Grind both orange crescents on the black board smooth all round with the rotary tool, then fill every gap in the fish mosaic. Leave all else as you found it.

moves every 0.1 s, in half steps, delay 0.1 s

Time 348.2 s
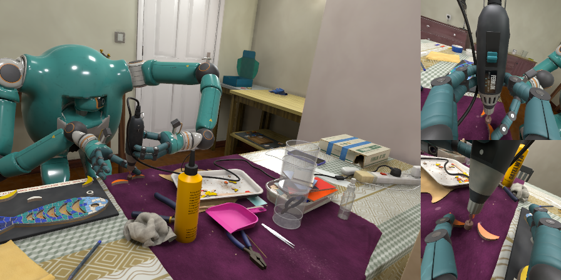C519 R443605455579531448457468416126t500425646i512574647m488574646e333623477 L451581457414500450451474583039t500528645i512472646m488472646e501535545

hold
hold
hold
hold
Rt500496498 L500498500
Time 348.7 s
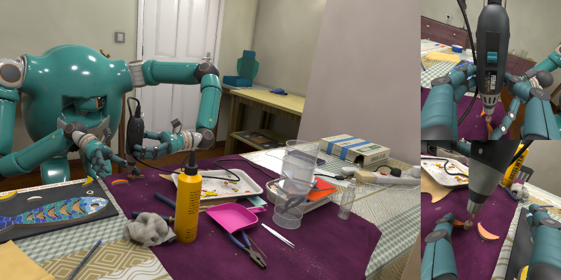C519 R443605455579531448457468416126t500425646i512574647m488574646e333623477 L451581457414500450451474583039t500528645i512472646m488472646e501535545

hold
L499500503
hold
hold
hold
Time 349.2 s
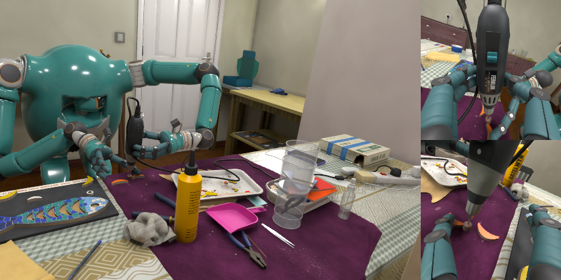C519 R443605455579531448457468416126t500425645i512574647m488574646e333623477 L451581458414500450451474583039t500528645i512472646m488472646e501535546

hold
hold
hold
hold
Rt500496499
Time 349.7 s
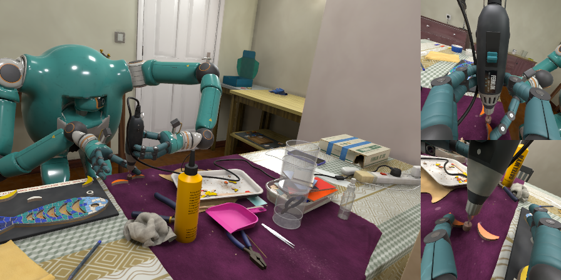C519 R443605455579531448457468416126t500425645i512574647m488574646e333623477 L451581458414500450451474583039t500528645i512472646m488472646e501535546

hold
hold
L503498497
hold
hold
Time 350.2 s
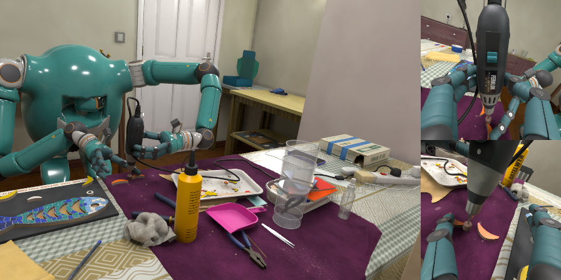C519 R443605455579531448457468416126t500425646i512574647m488574646e333623476 L451581457414500450451474583039t500528645i512472646m488472646e501535546

L500500500
hold
L498500501
hold
hold
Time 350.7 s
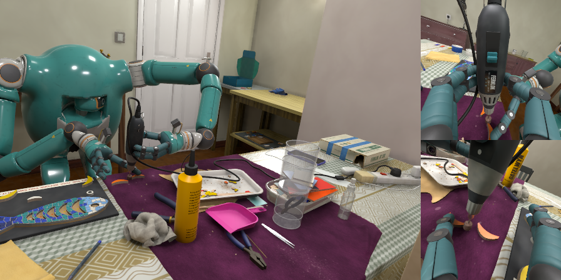C519 R443605455579531448457468416126t500425646i512574647m488574646e333623476 L451582457414500450451474583039t500528645i512472646m488472646e501535545

Rt500497498
L501498502
hold
hold
hold
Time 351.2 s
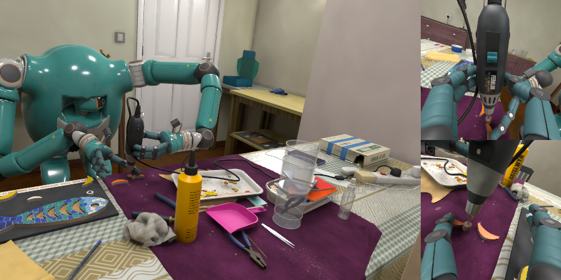C519 R443605455579531448457468416126t500425645i512574647m488574646e333623477 L451581458414500450451474583039t500528645i512472646m488472646e502535546

hold
hold
L501500502
hold
hold
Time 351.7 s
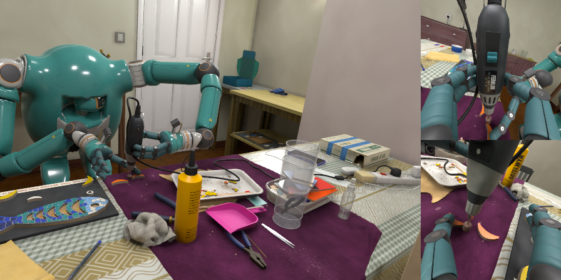C519 R443605455579531448457468416126t500425645i512574647m488574646e333623477 L451581458414500450451474583039t500528645i512472646m488472646e502535546

hold
hold
hold
L503498501
hold
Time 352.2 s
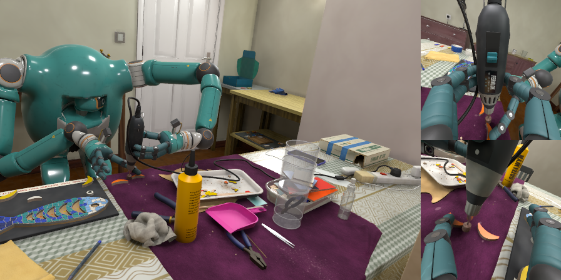C519 R443605455579531448457468416126t500425645i512574647m488574646e333623477 L451582458414500450451474583039t500528645i512472646m488472646e502535546

hold
hold
L500500500
hold
L501498502
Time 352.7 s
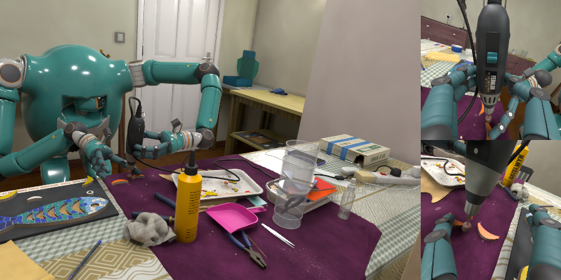C519 R443605455579531448457468416126t500425645i512574647m488574646e333623477 L451582458414500450451474583039t500528645i512471646m488472646e502535546

hold
hold
L500500500
hold
hold
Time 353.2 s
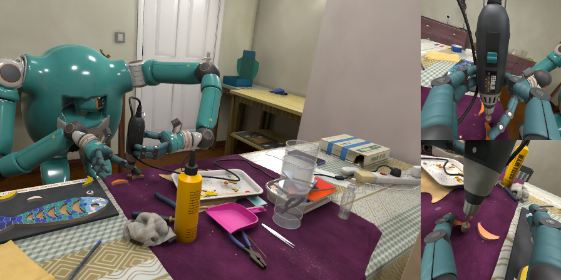C519 R443605455579531448457468416126t500425645i512574647m488574646e333623477 L451581459414500450451474583039t500528645i512471646m488472646e502534547

hold
Rt500497499 L503500501
hold
hold
Rt500498499 L500498500
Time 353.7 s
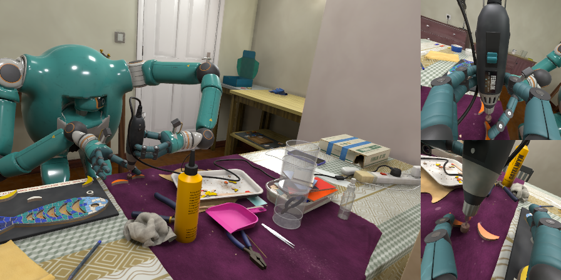C519 R443605455579531448457468416126t500425645i512574647m488574646e333623477 L451582459414500450451474583039t500528645i512471646m488472646e502535547

hold
hold
hold
L501498502
hold
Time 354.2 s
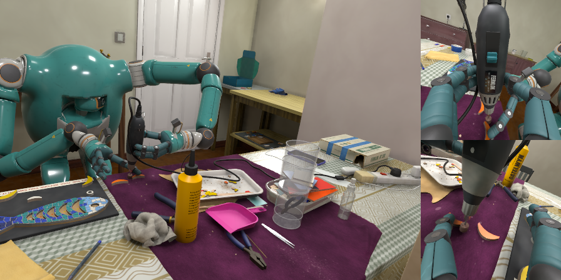C519 R443605455579531448457468416126t500425645i512574647m488574646e333623477 L451582459414500450451474583039t500528645i512471646m488472646e502534547

hold
hold
hold
Rt500498500 L499500498
Rt500499500 L497500497
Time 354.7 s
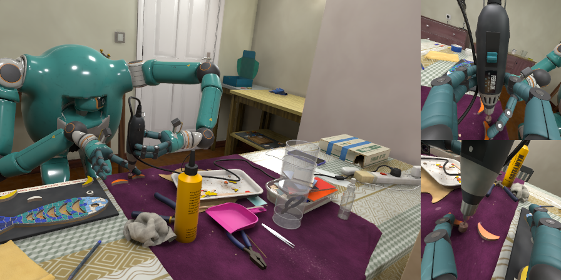C519 R443605455579531448457468416126t500425645i512574647m488574646e333623477 L451581460414500450451474583039t500528645i512471646m488472646e502534547

L494498496
L496494493
Rt500498499 L498492488
L501490483
Rt500497498 L503490482
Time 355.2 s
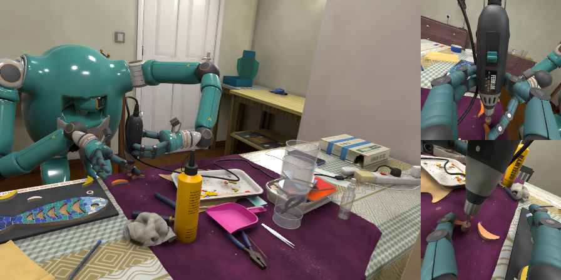C519 R443605455579531448457468416126t500426646i512574647m488574646e333623477 L450581458414500450451474583039t500528645i512471646m488472646e502534546

L503490482
Rt500496498 L502494487
L501494489
Rt500497499
hold
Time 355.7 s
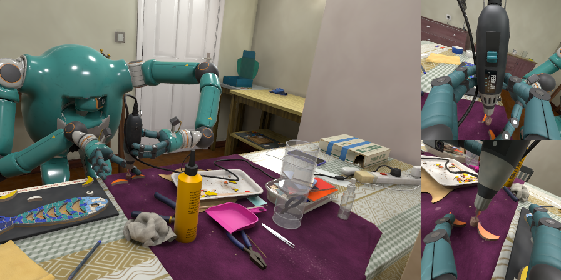C519 R443605455579531448457468416126t500426645i512574647m488574646e333623477 L451579454414500450451474583039t500528645i512471646m488472646e501534544

hold
Rt500498499
hold
Rt500498500
hold
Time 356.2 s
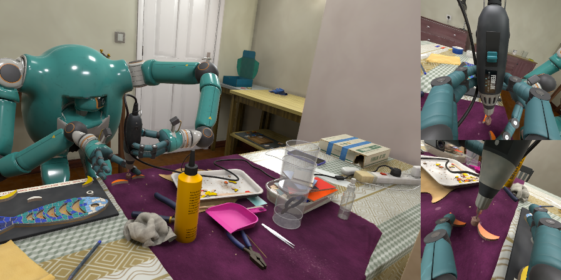C519 R443605455579531448457468416126t500426645i512574647m488574646e333623477 L451579454414500450451474583039t500528645i512471646m488472646e501534544

Rt500499500
Rt500498499
hold
hold
hold
